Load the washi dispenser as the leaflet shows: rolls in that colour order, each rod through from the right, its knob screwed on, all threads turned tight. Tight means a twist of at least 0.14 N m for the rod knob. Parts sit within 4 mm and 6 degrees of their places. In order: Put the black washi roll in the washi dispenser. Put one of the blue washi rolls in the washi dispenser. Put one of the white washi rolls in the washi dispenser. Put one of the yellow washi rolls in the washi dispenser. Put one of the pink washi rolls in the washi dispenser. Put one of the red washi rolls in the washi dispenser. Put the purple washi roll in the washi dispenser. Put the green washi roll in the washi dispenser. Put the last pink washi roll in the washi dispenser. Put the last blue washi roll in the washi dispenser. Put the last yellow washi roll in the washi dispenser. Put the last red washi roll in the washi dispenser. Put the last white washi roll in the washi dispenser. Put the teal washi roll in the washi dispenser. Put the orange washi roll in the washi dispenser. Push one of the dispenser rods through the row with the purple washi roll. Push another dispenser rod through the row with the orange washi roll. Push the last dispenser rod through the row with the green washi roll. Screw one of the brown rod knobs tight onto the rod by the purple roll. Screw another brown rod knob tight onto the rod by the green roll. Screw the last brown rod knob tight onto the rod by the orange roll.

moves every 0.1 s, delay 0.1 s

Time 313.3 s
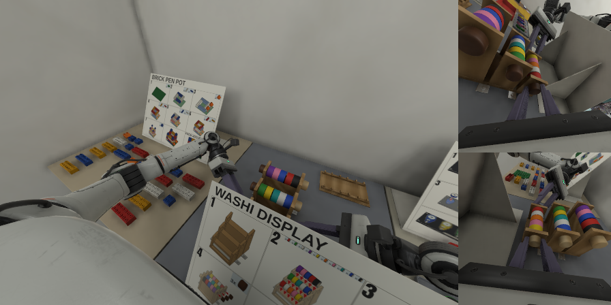C539 R544614301436561547553490584031e619569202 L513613320544545422462431439031e429580320

R499501498469500518500 L501505503542500475500
R498501498467500518500 L500504503543500475500
R498501499467500518500 L500504504543500476500
R498500499468500518500 L500504503542501476500e453489464
R498500499468500518500 L500503503541501476500e460490463
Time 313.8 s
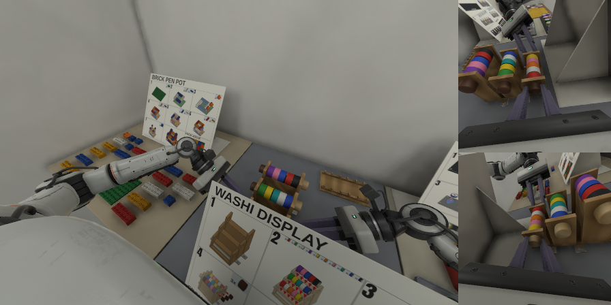C539 R544613301415551513543553573031e614572218 L513614321571561465448512415031e400576308

R499500499471500516500 L500502503537501479500
R499500499483500508500 L499502502522500489500e484492484
L499503501508500498500
hold
L499503501
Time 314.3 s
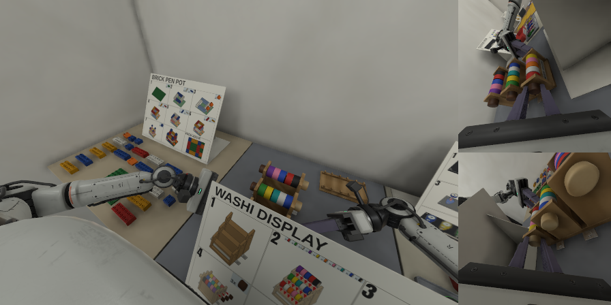C539 R543613300405532497527584546031e607575229 L514614321588547493460565436031e386572295

hold
L500500500500500500500
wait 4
R500500501500501500512 L500500500500500500512
hold
hold
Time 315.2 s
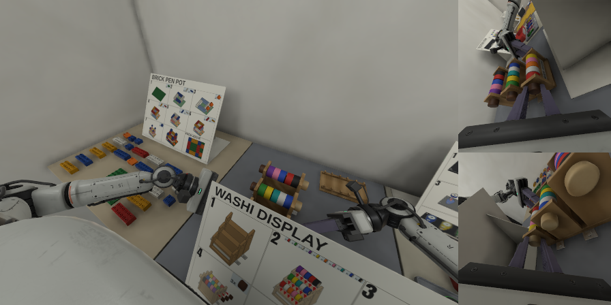C539 R543613300405532497527584546031e607575228 L514614321588547493460565436031e386572295

hold
hold
hold
R500501500505500497500 L500501500492500505500e505503505
R500501500517500490500 L499503500477500514500
